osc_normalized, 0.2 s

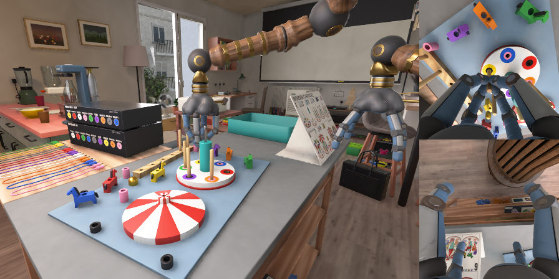R 407 10 130, 0 0 -100, 0 100 0, 195, tips 0 -110 179, 109 0 179, 0 109 179, -109 0 179. L 521 558 109, 0 0 -100, -23 -97 0, 6, tips 0 13 178, 12 0 179, -1 -13 179, -14 0 178. Base. Camera -259 548 346, 96 -3 -28, -3 -100 0

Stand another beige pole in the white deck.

[0.002, 0.002, -0.001, 0.000, 0.000, 0.000, -1.00, 0.000, 0.000, 0.000, 0.000, 0.000, 0.000, 0.000, 0.000, 0.000, 0.000, 0.000, 0.000, 0.000, 0.000, 0.012, 0.000, 0.000, 0.000, 0.93, 0.000, 0.048, 0.023, 0.066, 0.000, 0.036, 0.000, -0.067, 0.036, -0.068, 0.001, 0.036, 0.000, 0.000, 0.000]
